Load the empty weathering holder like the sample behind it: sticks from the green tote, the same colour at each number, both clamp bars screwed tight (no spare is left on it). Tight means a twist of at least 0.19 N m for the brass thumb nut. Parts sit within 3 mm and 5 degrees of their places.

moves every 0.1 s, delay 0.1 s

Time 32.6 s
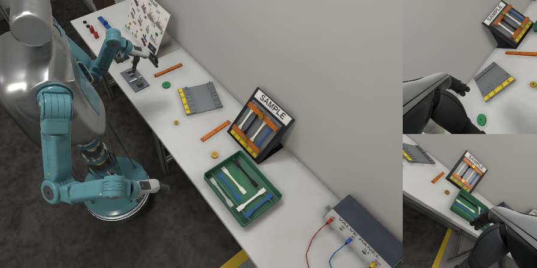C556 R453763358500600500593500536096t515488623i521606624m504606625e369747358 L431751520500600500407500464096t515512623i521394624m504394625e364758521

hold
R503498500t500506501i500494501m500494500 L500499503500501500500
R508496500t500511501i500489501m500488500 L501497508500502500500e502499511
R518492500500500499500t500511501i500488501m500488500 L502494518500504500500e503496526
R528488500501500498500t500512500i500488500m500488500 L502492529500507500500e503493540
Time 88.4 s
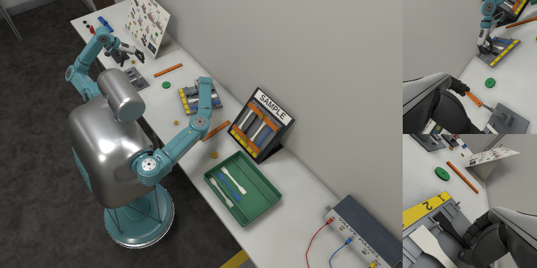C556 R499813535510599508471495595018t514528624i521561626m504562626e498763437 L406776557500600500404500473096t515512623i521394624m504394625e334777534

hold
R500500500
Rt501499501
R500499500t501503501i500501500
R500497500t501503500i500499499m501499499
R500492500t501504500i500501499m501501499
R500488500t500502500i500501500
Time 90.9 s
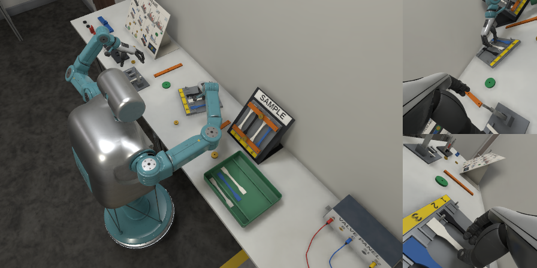C556 R503809524500599512474489596019t515529624i521564625m504564625e510765424 L406776557500600500404500473096t515512623i521394624m504394625e334777534

R500509500
R501506500
hold
hold
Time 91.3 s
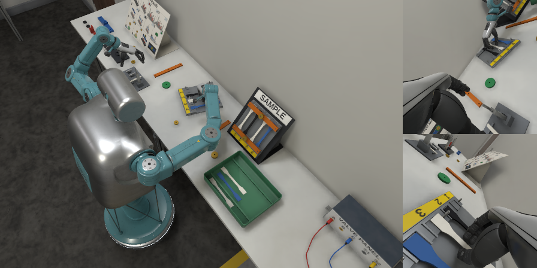C556 R503812524501599511474489596019t515529624i521564625m504564625e509766424 L406776557500600500404500473096t515512623i521394624m504394625e334777534

hold
Rt500505500i500495500m500496500
hold
Rt500505500i500495500m500496500
Rt500505500i500495500m500496500
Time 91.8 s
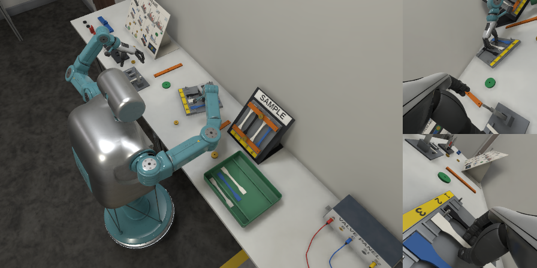C556 R503812524501599511474489596012t515533624i521559625m504561625e509766424 L406776557500600500404500473096t515512623i521394624m504394625e334777534

Rt500504500i500495500m500496500
Rt500499500i500499500m500496500
Rt500502499i500498499m499500500
Rt501507498i500496498m500500499
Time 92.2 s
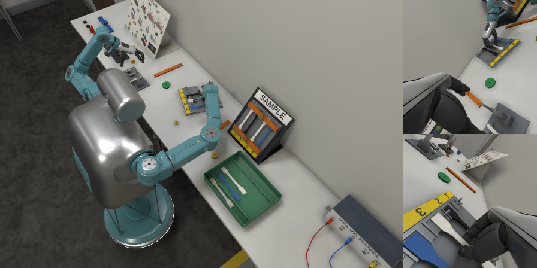C556 R503812524501599511474489596008t515534625i521557626m504557625e509766424 L406776557500600500404500473096t515512623i521394624m504394625e334777534

Rt501508498
hold
Ri499496499m500498500
hold
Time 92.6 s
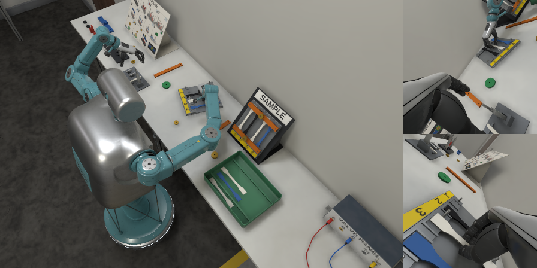C556 R503812524501599511474489596007t515536624i521557625m504558625e509766424 L406776557500600500404500473096t515512623i521394624m504394625e334777534

hold
R500499500499500499500
R500498499498500499500
R500498498494500498500
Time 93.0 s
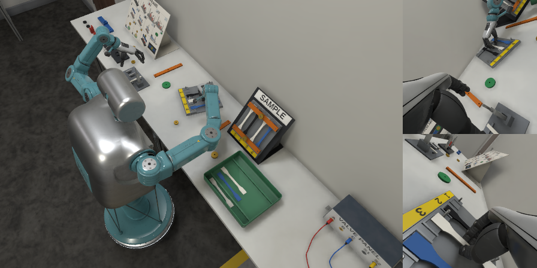C556 R503812524501599511474490596007t515536624i521557626m504558625e509766425 L406776557500600500404500473096t515512623i521394624m504394625e334777534

R500499498491500498500
R500500498490500497500
R501501498491501497500
R501502498494501498500
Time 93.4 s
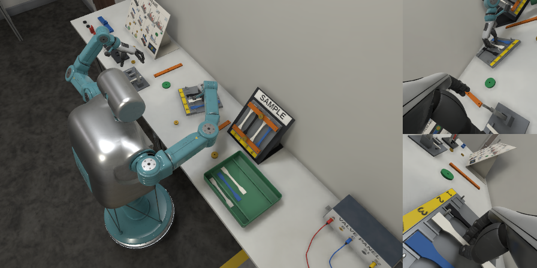C556 R503812522505600498474503596007t515536624i521557626m504558625e506762430 L406776557500600500404500473096t515512623i521394624m504394625e334777534

R500502500497500499500
R500503500
hold
hold
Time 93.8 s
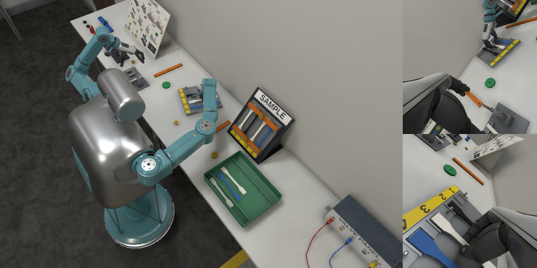C556 R503813522506600494474507596007t515536624i521557626m504558625e505762431 L406776557500600500404500473096t515512623i521394624m504394625e334777534

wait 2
Rt500505499m500498499
R500501499500499500500t500504499i500497499
Rt500501500i500499500m500499500
Rt501500500i500501500m500501500
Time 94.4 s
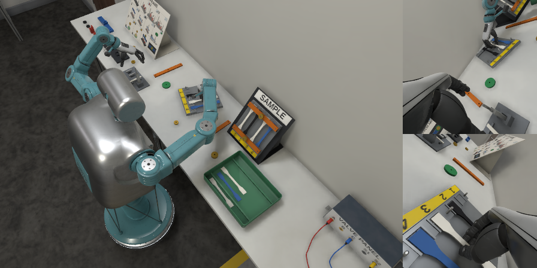C556 R503813522506600494474507596007t515535625i521557626m504558625e505762431 L406776557500600500404500473096t515512623i521394624m504394625e334777534

Rt500499500i500502500m500502500
Rt500498500i500503500m500503500
Rt500497500i500503500m500503500
Rt500497499i500505500m500503500
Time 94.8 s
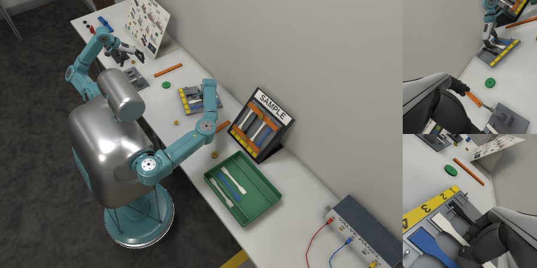C556 R503813522506600494473507596011t515533625i521558625m504561625e505762431 L406776557500600500404500473096t515512623i521394624m504394625e334777534

R500499500t500498500
R500496500i500505501
R501491500i500504501
R500486500i500501500
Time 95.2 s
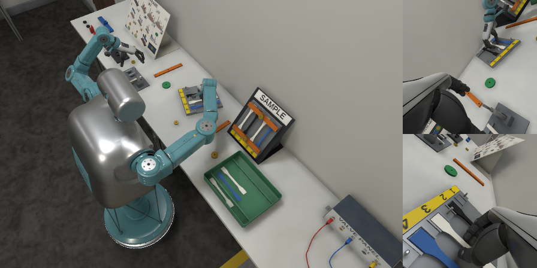C556 R503811522506600494473507596017t515531625i521563626m504562625e505761431 L406776557500600500404500473096t515512623i521394624m504394625e334777534

R500482500
R500480500i500499500e501486500
R500482500
R500488500
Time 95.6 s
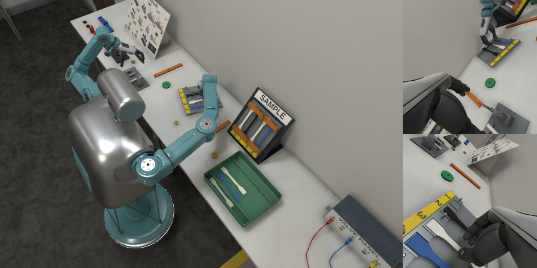C556 R503804522506600494473507596017t515531625i521563626m504562625e506756431 L406776557500600500404500473096t515512623i521394624m504394625e334777534

R500494500
hold
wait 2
Rt500499500i500502500m500499499
Rt500490501i500512502m500493494
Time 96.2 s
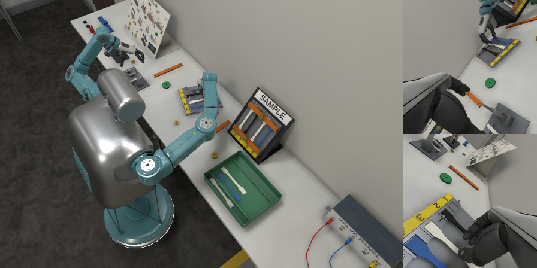C556 R503802522506600494473507596017t515531625i521563626m504562625e505755431 L406776557500600500404500473096t515512623i521394624m504394625e334777534

Rt500475502i498528502m501482476
Rt500466500i495535499m502481459
Rt500467497i495530496m502490459
Rm501500475
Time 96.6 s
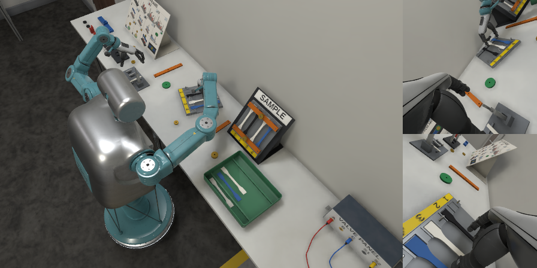C556 R503802522506600494473507596057t515499626i517599626m506542585e505755431 L406776557500600500404500473096t515512623i521394624m504394625e334777534

Rm500501490
Rm500500497
Rm500500498
hold
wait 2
